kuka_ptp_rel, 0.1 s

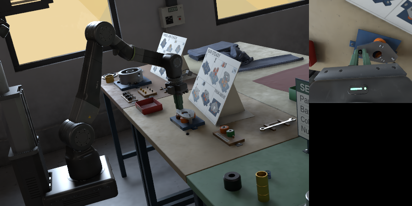R joints -23 36 80 0 64 -2, 558 141 66, 0 0 -100, 41 -91 0, 12. Torso joints 411. Base. Camera 116 -1507 697, 18 93 -33, 95 -25 -17

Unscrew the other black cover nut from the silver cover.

PTP_REL {A1 -0.01, A2 0.01, A3 -0.01, A4 -0.02, A5 0.03, A6 -10.90}
GRIP(0.1)
